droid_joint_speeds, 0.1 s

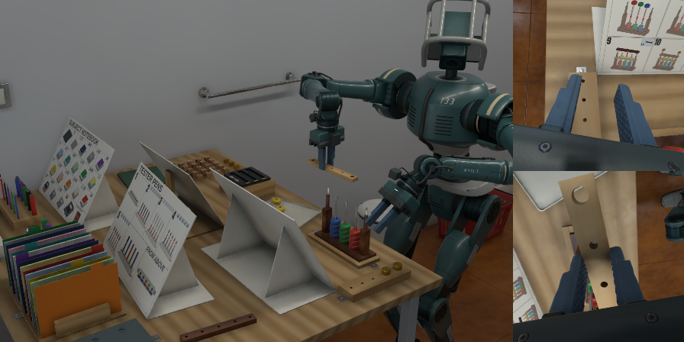R joints 99 26 -89 85 -82 96 -31, 499 -99 226, -1 0 -100, -100 -1 1, 25. L joints 80 50 -77 89 67 -52 -156, 651 243 198, 68 -23 -70, -31 -95 1, 35. Torso joints 396. Base. Camera 1850 1256 994, -57 -72 -38, -78 62 -1

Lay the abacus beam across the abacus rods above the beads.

[0.00, 0.02, 0.00, 0.01, 0.00, 0.00, -0.01, 1.00, 0.01, -0.01, 0.00, 0.00, -0.01, -0.01, 0.02, 0.68, 0.000, -0.005, 0.143, -0.09]
